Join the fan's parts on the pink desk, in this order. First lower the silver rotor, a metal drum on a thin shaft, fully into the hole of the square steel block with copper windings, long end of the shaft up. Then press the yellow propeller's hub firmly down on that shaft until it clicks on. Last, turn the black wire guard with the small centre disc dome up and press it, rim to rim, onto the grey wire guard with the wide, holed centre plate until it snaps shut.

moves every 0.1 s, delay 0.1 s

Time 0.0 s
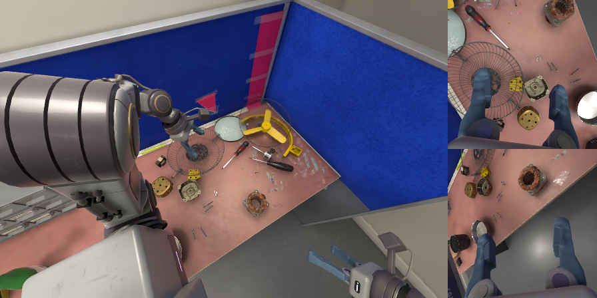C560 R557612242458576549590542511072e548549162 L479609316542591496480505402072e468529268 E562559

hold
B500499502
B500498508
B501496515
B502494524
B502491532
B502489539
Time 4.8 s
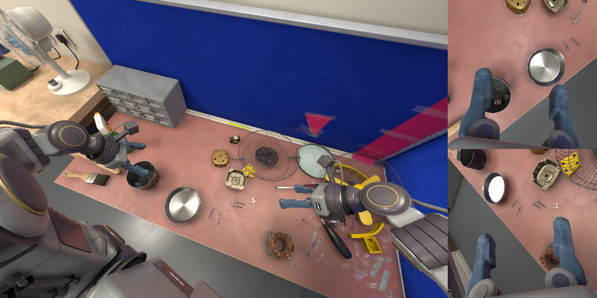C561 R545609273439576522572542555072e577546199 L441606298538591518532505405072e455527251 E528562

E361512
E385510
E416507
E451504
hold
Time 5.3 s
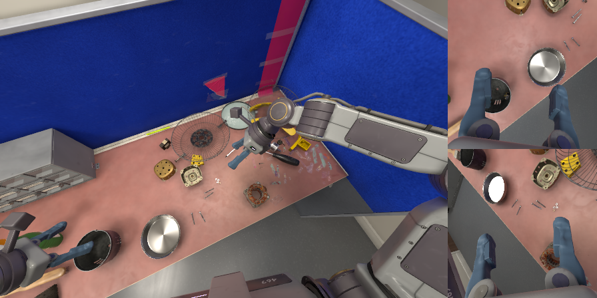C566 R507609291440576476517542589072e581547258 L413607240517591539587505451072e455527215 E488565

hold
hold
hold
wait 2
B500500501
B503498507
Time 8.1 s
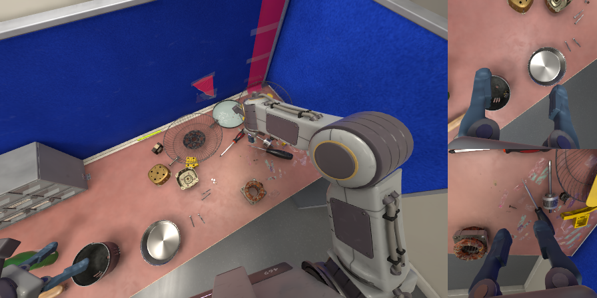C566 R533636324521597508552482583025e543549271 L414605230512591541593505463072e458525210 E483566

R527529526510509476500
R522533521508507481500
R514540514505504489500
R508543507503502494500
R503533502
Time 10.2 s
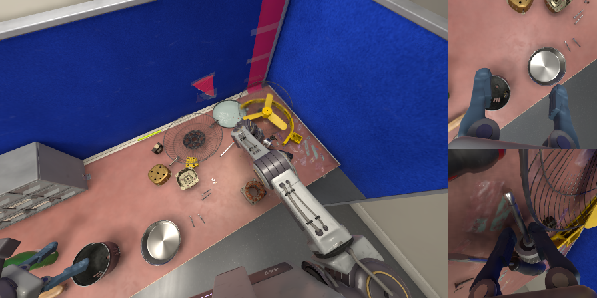C566 R548675341554583515552453571015e533601278 L414605230512591541593505462072e458525210 E483566

R493499502
hold
hold
hold
R500500500500500500486
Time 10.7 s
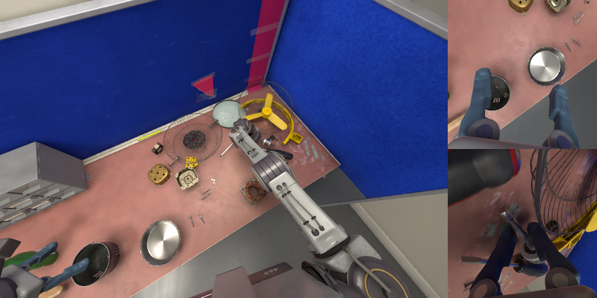C566 R545675342553583515552453571014e533604278 L414605230512591541593505462072e458525210 E483566

hold
hold
hold
hold
hold
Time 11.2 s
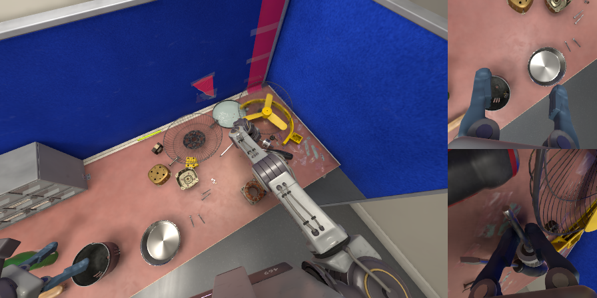C566 R545675342553583515552453571007e533604278 L414605230512591541593505462072e458525210 E483566

hold
hold
hold
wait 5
R499493498500504501500
R499487496500508504500
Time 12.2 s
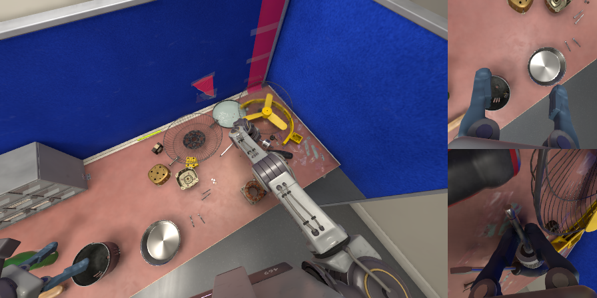C566 R545675342553583515552453571006e533604278 L414605230512591541593505462072e458525210 E483566

R501480495498509508500
R503477496495507513500
R504476496493503516500
R504477496492499518500
R503479496492495520500
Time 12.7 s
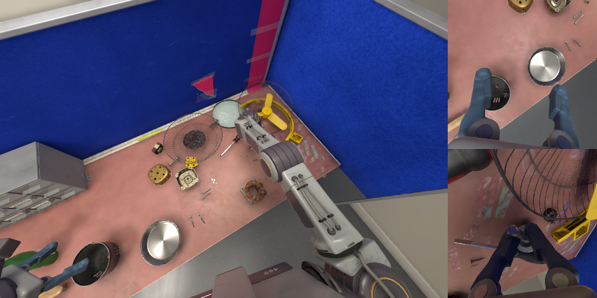C566 R546667340540591506566466568007e537591281 L414605230512591541593505462072e458525210 E483566

R503481496492492521500
R503482497493490520500
R503483497493488519500
R503484497494487518500
R503484497495485517500
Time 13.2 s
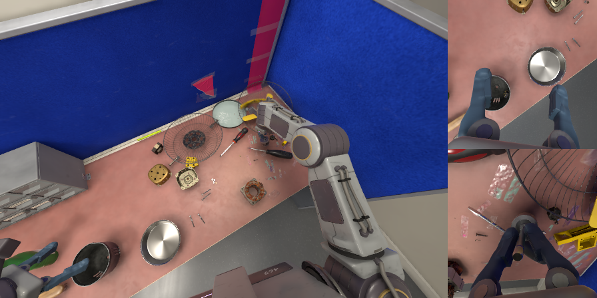C566 R547659338512599499561494579007e551574284 L414605230512591541593505462072e458525210 E483566

R503485497497484516500
R503485498497483515500
R503486498498482513500
R503486498499481512500
R503486498501480511500
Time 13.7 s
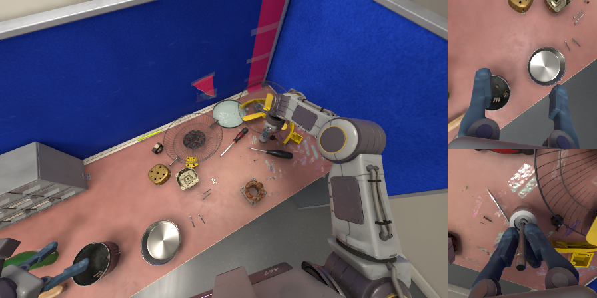C566 R548653337489599494539509592006e563568284 L414605230512591541593505462072e458525210 E483566

R502486498502478510500
R502486497502477509500
R501486494502477508500
R499485489503479506500e504484494
R497483484503480504500
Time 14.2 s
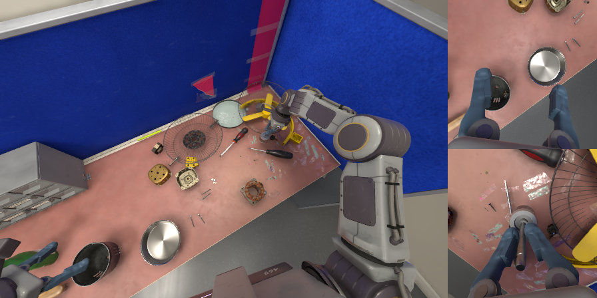C566 R549647335477597492505510599006e569565282 L414605230512591541593505462072e458525210 E483566

R495480479503480503500
R494479476503478502500
R493478474503477502500
R493479472503477502500
R491481469503479502500
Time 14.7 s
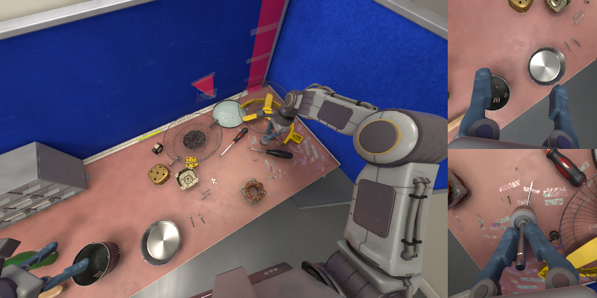C566 R546639325477597489472504596006e569554277 L414605230512591541593505462072e458525210 E483566

R491484465503483502500
R489489459502488501500
R487494452501493500500
R485498446
R484500443499499500500
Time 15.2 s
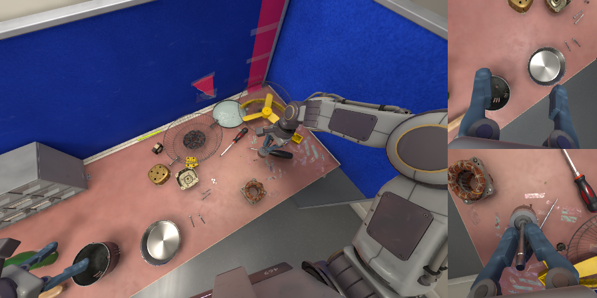C566 R542634308477597489453499588006e568541267 L414605230512591541593505462072e458525210 E483566

R484502442e495480476
R484502441
R484502441
R485502444
R490502461
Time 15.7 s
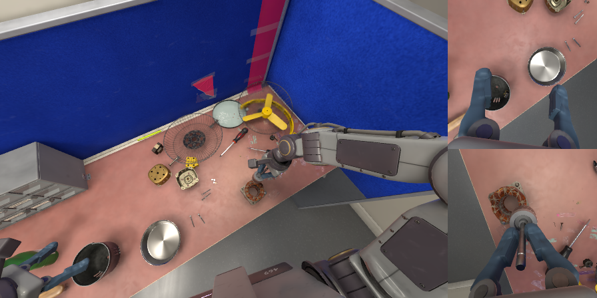C566 R534635282477597488452499588006e566532257 L414605230512591541593505462072e458526211 E483566

R496500480
R499499495
hold
hold
R499507499502500496500
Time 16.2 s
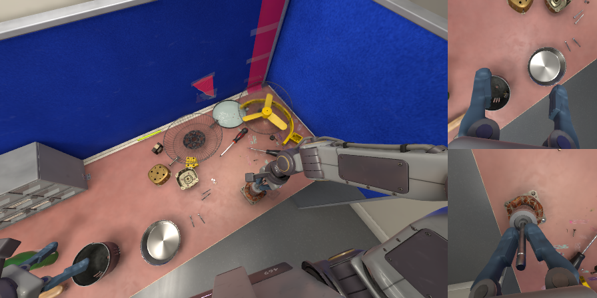C566 R533635275477597488452500588006e565530253 L414605230512591541593505462072e458526210 E483566

R499515499504500492500
R498521499504500491500
R499523499503500493500
R500524500
R501524500
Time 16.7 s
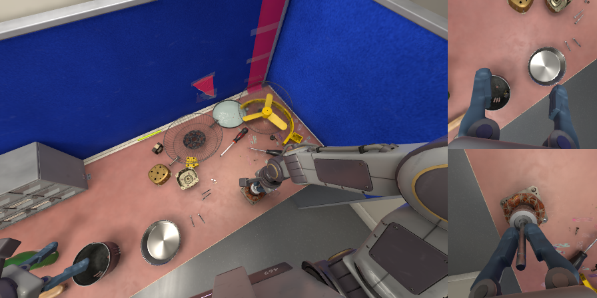C566 R532643275487599492452501588006e557533256 L414605230512591541593505463072e458526211 E483566

R500522500
R500519500
R500521498
R500522498
R500520498
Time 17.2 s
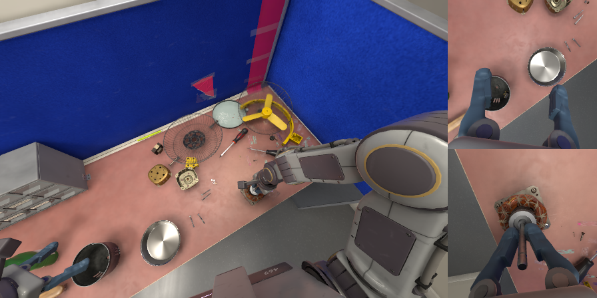C566 R532649280487599492452501588006e553536268 L414604236512591541593505462072e458524216 E483566

R500518499
R500516499
R500514499
hold
hold
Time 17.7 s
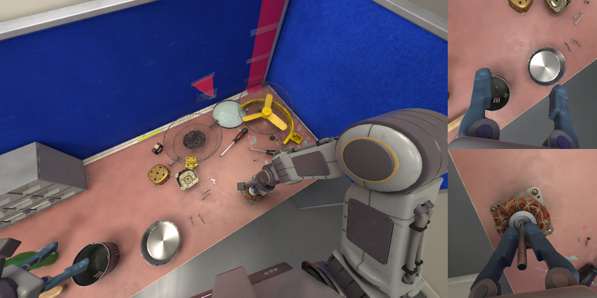C566 R532657275487599492452501588006e551543268 L414605230512591541593505462072e458526210 E483566

hold
hold
R500503499
R500502498
R499500498
R499500498500500500521
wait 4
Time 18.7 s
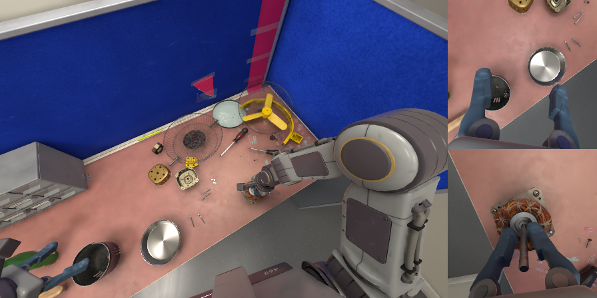C566 R532657274487599492452501588017e551543268 L414605230512591541593505462072e458525210 E483566

hold
hold
hold
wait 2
R501482500500500500506
R502464501500500500511
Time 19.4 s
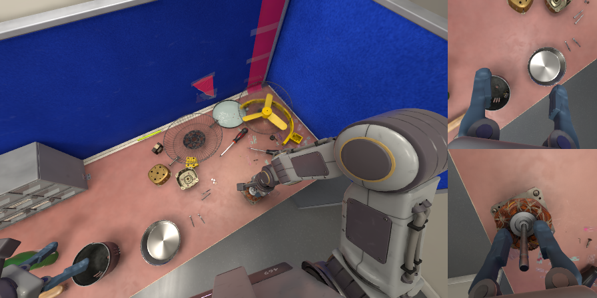C566 R532657274487599492452501588028e551543268 L414605230512591541593505462072e458525210 E483566

R503452504500501500500
R504454507500503501510
R506462517501509502500
R508472527502515504503
R510483540503522506500
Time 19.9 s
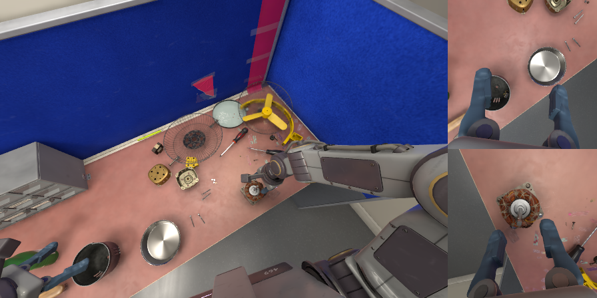C566 R534638278485599494458499591044e559531255 L414605230512591541593505462072e458525210 E483566

R512492549504527507504
R514497555504531508500
R515499557505532508503
R515499557505532508500
R515499557505532508503
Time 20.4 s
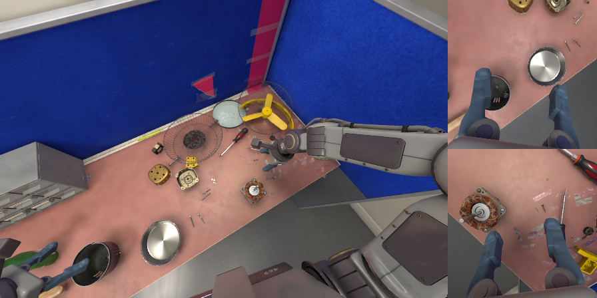C566 R539635300474596509500491600052e569534258 L414605230512591541593505462072e458525210 E483566

R515499557505532508500
R516499557506533508504
R516499557506533508500
R516499557506533508503
R516498557506532508500
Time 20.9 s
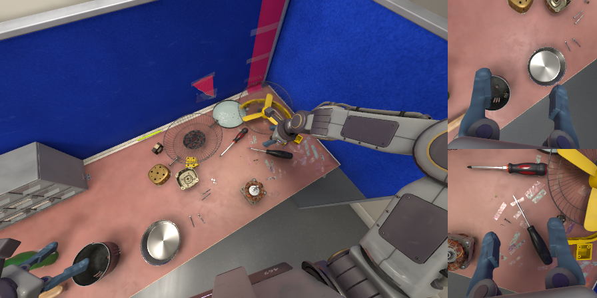C566 R546635325472592529548487587061e576541266 L414605230512591541593505462072e458525210 E483566

R516498558506532508504
R516498557506532508500
R516499557506533508503
R516499557506533508500
R516499556506533509503
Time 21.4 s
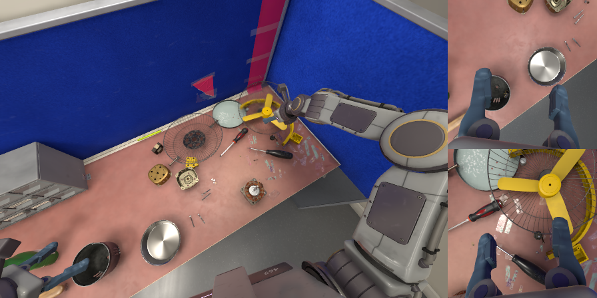C566 R553634350480586547584490553069e576551274 L414605230512591541593505463072e458525210 E483566

R515503551506532508500
R512510544506531508500
R508524530505527507500
R504534516505523506500e494535513
R502529506503515503500e499526508
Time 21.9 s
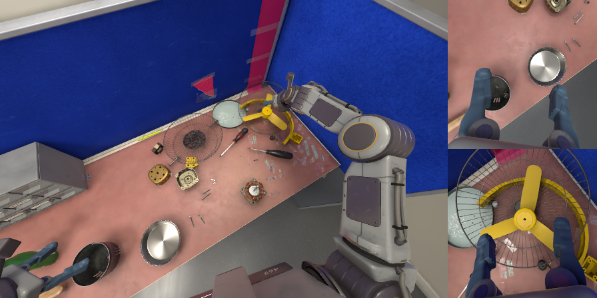C566 R559639369495581559600499510072e571565282 L414605230512591541593505463072e458526210 E483566

R501516501
hold
hold
hold
R497513506499500498500
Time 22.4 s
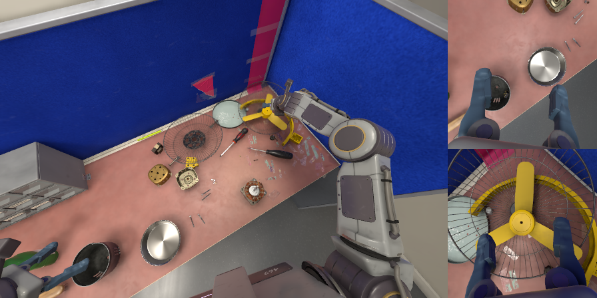C566 R559645370499579561600501500072e571571284 L414605230512591541593505462072e458526210 E483566

R495526512498501497496e483535508
R493535515497501496500e475552509
R494535514497501496495e472559505
R497531510497501496500e470556500
R499527507
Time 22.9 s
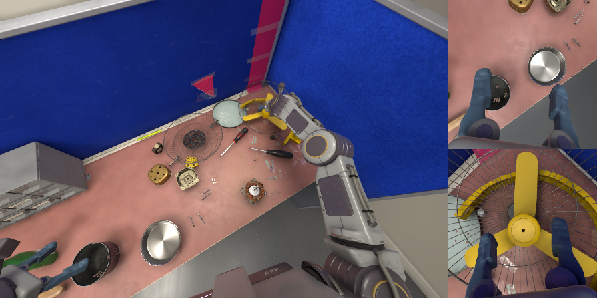C566 R557656375504582558600496499067e564586287 L414605230512591541593505462072e458525210 E483566

R499522504
R499518503
R499512501
R499506501500499500497
R500502501500500500497
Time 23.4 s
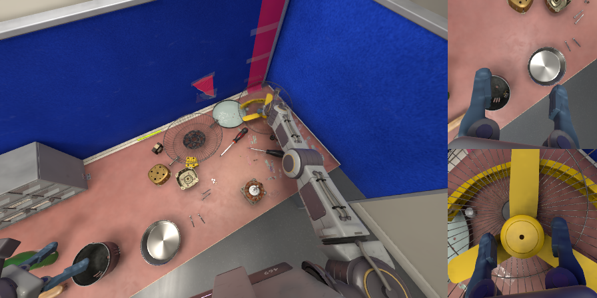C566 R557664376505582557600494499067e557605284 L414605230512591541593505462072e458525210 E483566

R500500501500500500460
R500500500500500500460
R500500500500500500460
R500500500500500500460
R500500500500500500490
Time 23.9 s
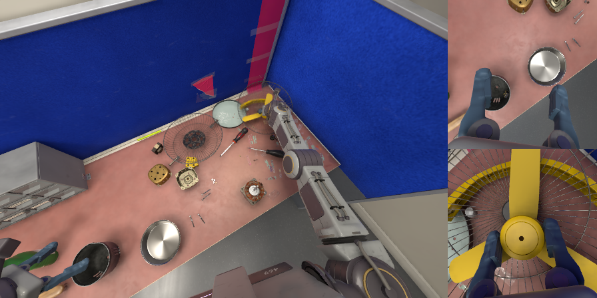C566 R557664376505582556600495499049e557606284 L414605230512591541593505462072e458525210 E483566

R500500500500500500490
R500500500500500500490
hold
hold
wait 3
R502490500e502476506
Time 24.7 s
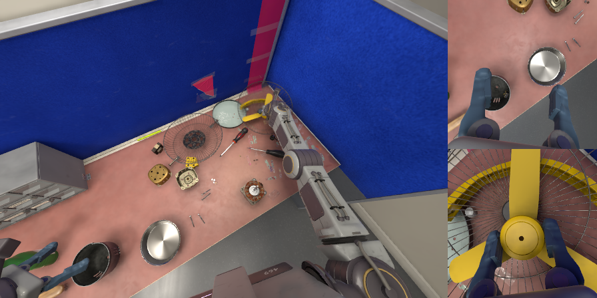C566 R557664376505582556600495499048e557606284 L414605230512591541593505462072e458525210 E483566

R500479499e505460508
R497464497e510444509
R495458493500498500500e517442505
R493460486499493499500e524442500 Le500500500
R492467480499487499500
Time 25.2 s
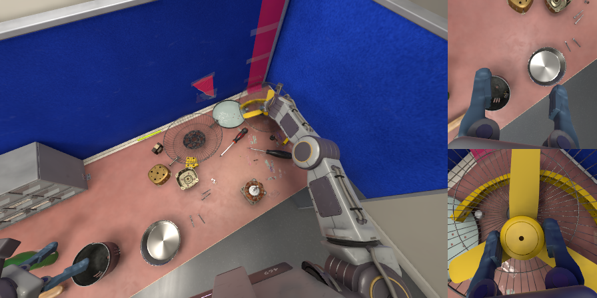C566 R557655376505582557600495499050e560589287 L414605230512591541593505463072e458525211 E483566

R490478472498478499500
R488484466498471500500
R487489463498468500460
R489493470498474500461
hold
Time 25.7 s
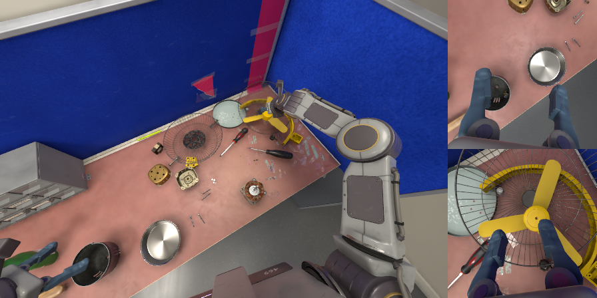C566 R552644364488583555595493531039e576569283 L414605230512591541593505462072e458525210 E483566

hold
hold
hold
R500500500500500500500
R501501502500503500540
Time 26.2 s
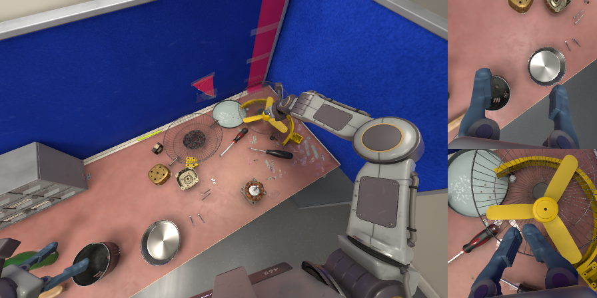C566 R551643360481583552590494543000e579567281 L414605230512591541593505462072e458525210 E483566

R505505508499510501540
R508510514499517502540
R511513518498521502540
R511513519498522502540
R511513518498521502540
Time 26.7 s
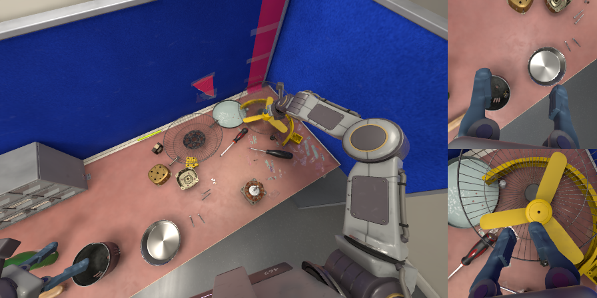C566 R553646364488584554596496528021e576571283 L414605230512591541593505462072e458525210 E483566

R510514517499520502538
R509516514499517502500
R507519512499513501500
R504521509
R501523506
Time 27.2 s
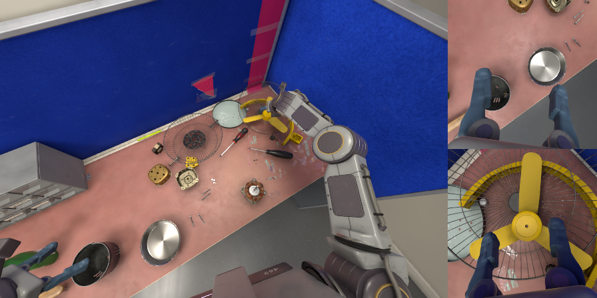C566 R557652371501585552600499500066e566582287 L414605230512591541593505463072e458525210 E483566

R500523503501501500500
R501523502501501500497
R500521502
R500517501
R500510501
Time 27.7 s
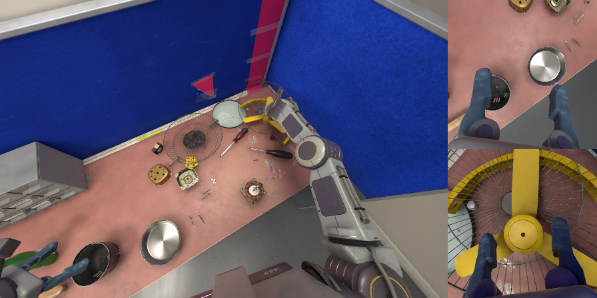C566 R558662373502585553600499497067e561594287 L414605230512591541593505462072e458525210 E483566

hold
hold
R500500500500500500460
R500500500500500500460
R500500500500500500460
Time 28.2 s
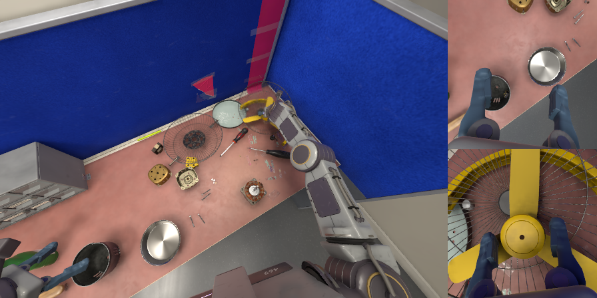C566 R558665373502585553600499497061e560597286 L414605230512591541593505462072e458525210 E483566

R500500500500500500460
R500500500500500500490
R500500500500500500490
R500500500500500500490
hold
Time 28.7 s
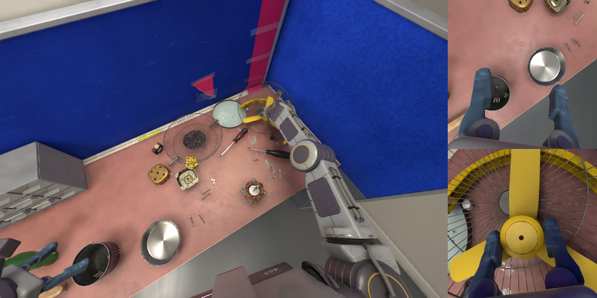C566 R558665373502585553600499497049e560597286 L414605230512591541593505462072e458525210 E483566

hold
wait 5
R500490500
R500479499
R500465498
R499458496500498500500
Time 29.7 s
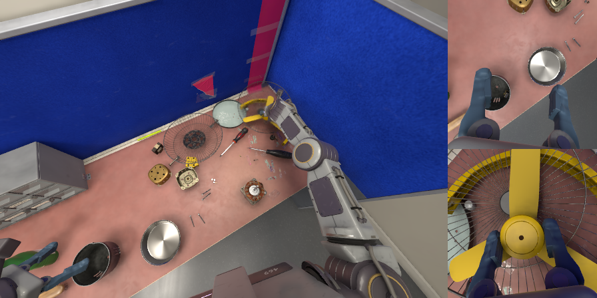C566 R558662373502585553600499497048e562594287 L414605230512591541593505462072e458525210 E483566

R497460490499493500500
R494467483499487500500
R491477475499478500500
R488484469499471500500
R486488465499468500500
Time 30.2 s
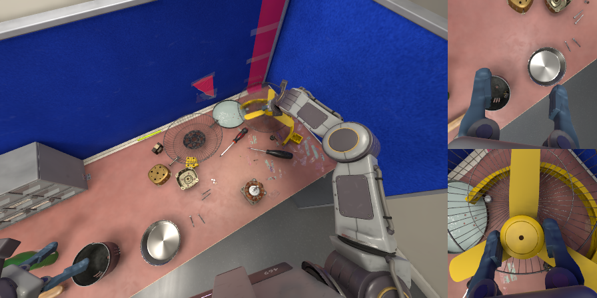C566 R556647368495585553599499511048e572575285 L414605230512591541593505462072e458525210 E483566

R486490463499467500500e529475485
R486491463499467500500
R487491463499468500500
R487491463499468500500
R487490463499468500500
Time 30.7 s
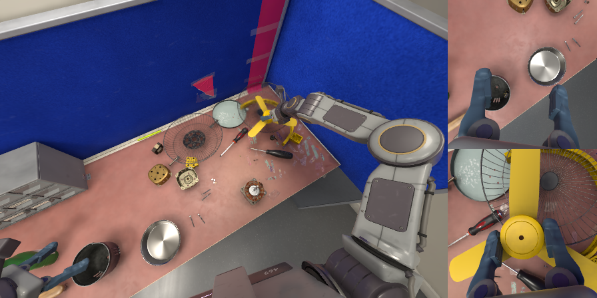C566 R550642352472585544583498556048e585564278 L414605230512591541593505462072e458525210 E483566

R487491463499467500500
R487490463499467500500
R488491463499468499500
R488490463499468499500
R488491463499468499500
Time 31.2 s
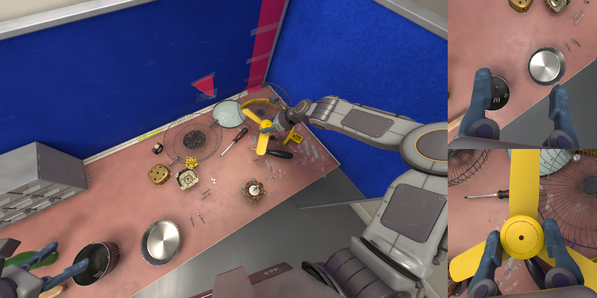C566 R544638336455586526547498588048e591559273 L414605230512591541593505462072e458525210 E483566

R488491463499467500500
R488491462499467500500
R489491462499467500500
R489492462499468500500
R489495462499469499500
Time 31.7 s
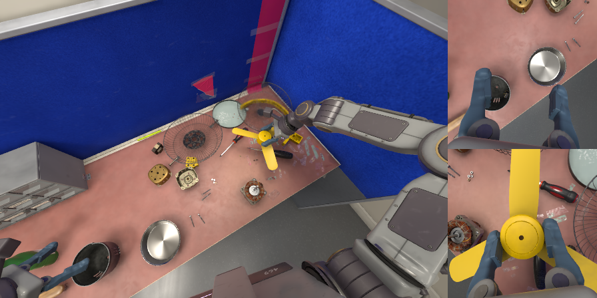C566 R539633319449586502501498600048e591553270 L414605230512591541593505462072e458525210 E483566

R489498462499470499500
R489501461499471499500
R489504461499472500500
R489507460499473500500
R489509460499473500500
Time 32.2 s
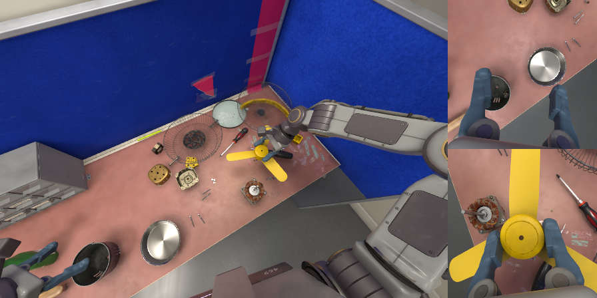C566 R534633303455587480457499590048e586548268 L414605230512591541593505462072e458526210 E483566

R490509462499475499500
R493506474499483499500
R497503487
hold
hold
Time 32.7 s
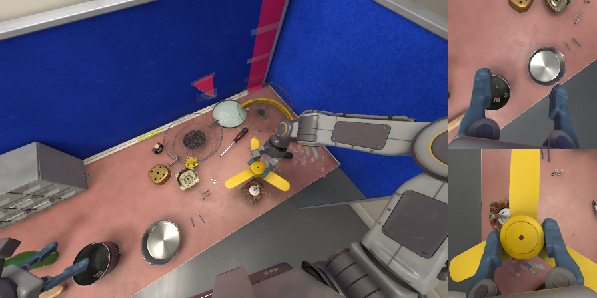C566 R531636289464587466432500573048e580546269 L414605230512591541593505462072e458525210 E483566

hold
R499500490503500497500
R500501479506500493500
R500502471509499490500
R500503470509500490500
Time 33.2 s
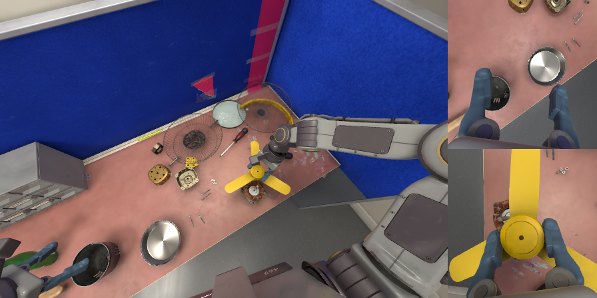C566 R530636284468590470431500573048e579544267 L414605230512591541593505462072e458525210 E483566

R500503472509500490500
R501504475508500490500
R500506483508500491500
R500507491507499493500
R499507497505500495500
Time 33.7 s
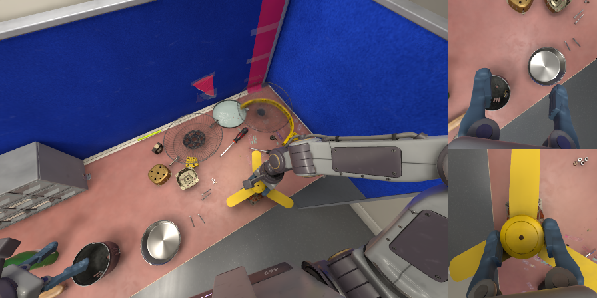C566 R530638274482597482431501573048e573537261 L414605230512591541593505462072e458525210 E483566

R500505499
R500503500
R501502500
R502503501
hold
R503503502
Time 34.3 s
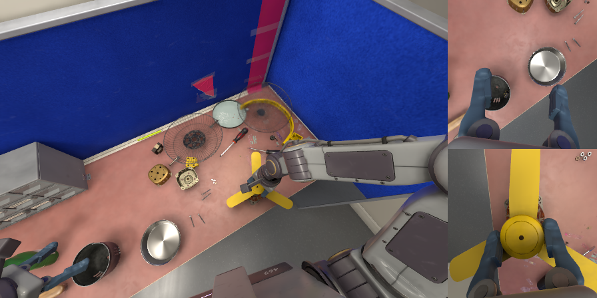C566 R530640273485598486431500573048e570536261 L414605230512591541593505462072e458526210 E483566

R502504502
R502504502
R502504501499500501500
R502504501496500504500
R502505501492500508500
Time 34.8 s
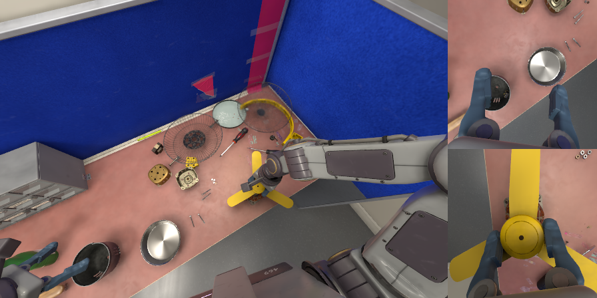C566 R531640274485598485431500573048e570536261 L414605230512591541593505462072e458525210 E483566

R502505501489500511500
R502506501488500512500
R501507500488500512500
R501507500489500511500
R500508499492500508500
